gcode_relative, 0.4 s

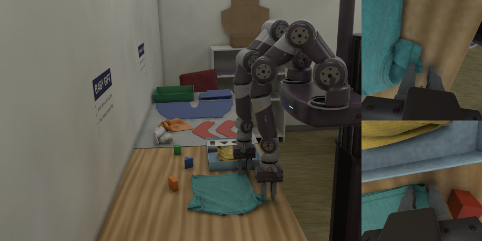R 300 -115 19, 1 0 -100, -100 1 -1, 27. L 241 124 20, 0 0 -100, -100 0 0, 24. Base. Camera 527 1400 734, 3 -96 -29, -100 -1 -5

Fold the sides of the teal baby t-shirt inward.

T1 G91 G1 X-0.5 Y0.4 Z-5.3 A0.0 B0.0 C0.0 S22.4
T2 G91 G1 X-0.1 Y-0.3 Z-6.2 A0.0 B-0.2 C0.0 S20.0
